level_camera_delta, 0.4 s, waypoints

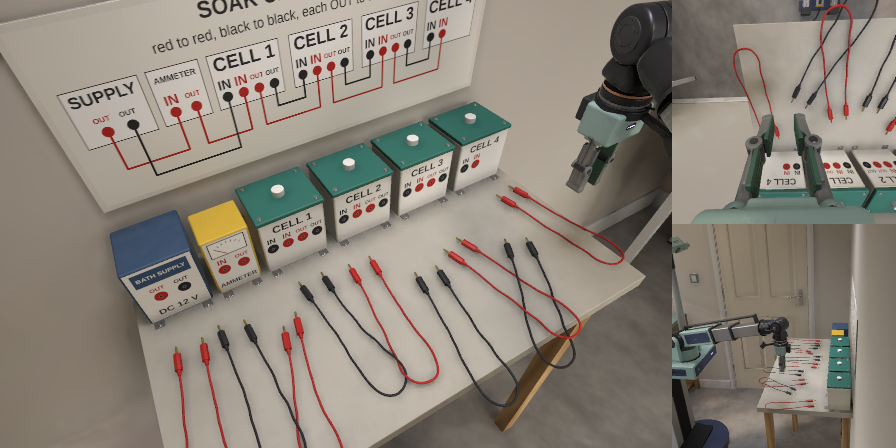R 377 446 517, 0 100 0, -88 0 -47, 24. Base. Camera 629, -4 72 70, 100 6 0

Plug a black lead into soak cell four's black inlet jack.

R465632499500549500500 B500500500
